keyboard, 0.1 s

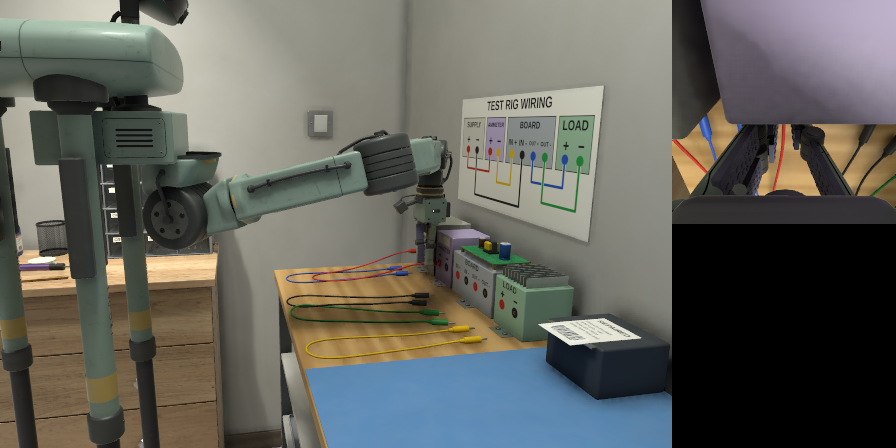R 219 316 1180, 0 100 -1, 20 0 -98, 11. Base. Camera 1194, 0 19 98, 100 0 0

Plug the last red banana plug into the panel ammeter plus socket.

> d1 x11
